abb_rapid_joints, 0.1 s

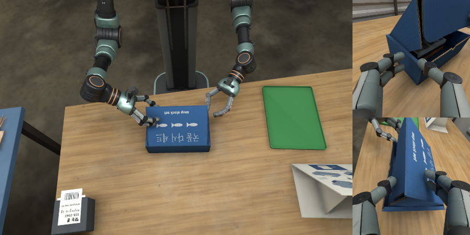R joints 12 8 97 62 -92 5, 505 -90 152, 14 81 -57, 97 -1 23, 52, tips 0 -36 146, 12 31 146, -12 35 147. L joints -21 9 108 72 -40 19, 466 133 89, 72 -61 -33, -64 -77 1, 23, tips 0 20 146, 12 -20 147, -12 -20 147. Torso joints 770. Base. Camera 904 24 922, -44 -4 -90, 1 100 -5
T_ROB_R: MoveAbsJ [11.8,7.7,96.5,61.7,-92.0,5.2], vmax, fine, tool0;
T_ROB_R: g_MoveTo 52.1;
T_ROB_R: Set_thumb [0.0,-36.1,145.6];
T_ROB_R: Set_index [11.5,30.9,146.2];
T_ROB_R: Set_middle [-11.5,35.3,146.5];
T_ROB_L: MoveAbsJ [-20.9,8.6,107.9,71.5,-40.0,19.3], vmax, fine, tool0;
T_ROB_L: g_MoveTo 23.5;
T_ROB_L: Set_thumb [0.0,20.5,145.8];
T_ROB_L: Set_index [11.5,-20.0,146.9];
T_ROB_L: Set_middle [-11.5,-20.1,147.1];
Set_torso [770.0];
Set_base [0.0,0.0,0.0];

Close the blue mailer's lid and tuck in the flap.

T_ROB_R: MoveAbsJ [12.2,7.1,93.8,61.1,-91.5,3.8], vmax, fine, tool0;
T_ROB_R: g_MoveTo 38.0;
T_ROB_R: Set_thumb [0.0,-33.6,144.8];
T_ROB_R: Set_index [11.5,31.1,146.2];
T_ROB_R: Set_middle [-11.5,32.4,146.0];
T_ROB_L: MoveAbsJ [-20.7,8.3,106.9,70.8,-40.0,18.7], vmax, fine, tool0;
T_ROB_L: g_MoveTo 25.2;
T_ROB_L: Set_thumb [0.0,22.5,146.9];
T_ROB_L: Set_index [11.5,-20.8,146.7];
T_ROB_L: Set_middle [-11.5,-20.2,147.1];
Set_base [0.0,0.1,0.0];
